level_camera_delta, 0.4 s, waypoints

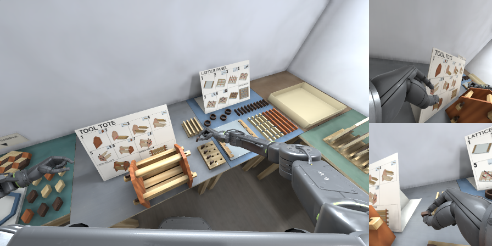R 85 649 418, -83 52 -21, -28 -7 96, 0, tips 13 30 104, 15 45 106, 6 37 54, -8 34 50, -17 32 45. L -477 538 211, 94 32 6, 9 -9 -99, 8, tips 12 -25 105, 13 -53 105, 5 -36 62, -8 -33 56, -18 -33 50. Base. Camera 737, 0 78 63, 100 0 0

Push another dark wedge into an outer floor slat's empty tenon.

R447497429516499508500t501510497i501491496m500500500r500500500l500500500 L500500499500500500499t500500499i500500500m500500500r500500499l500500500 B500500500
